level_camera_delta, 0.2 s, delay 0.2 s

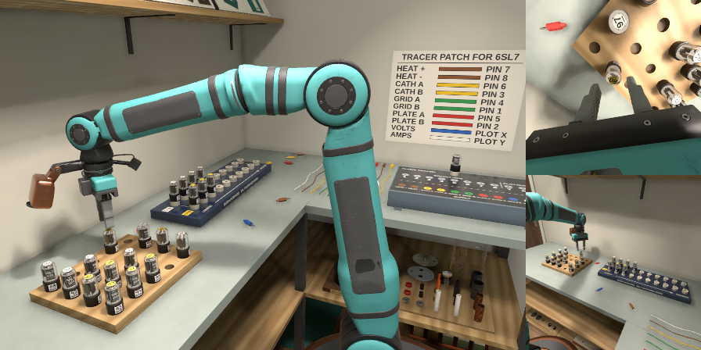R -391 403 851, 0 100 0, 59 0 -80, 42. Base. Camera 514, 0 33 95, 100 2 0

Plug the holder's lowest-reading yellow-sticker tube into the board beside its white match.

R499548500500500500500 B500500500
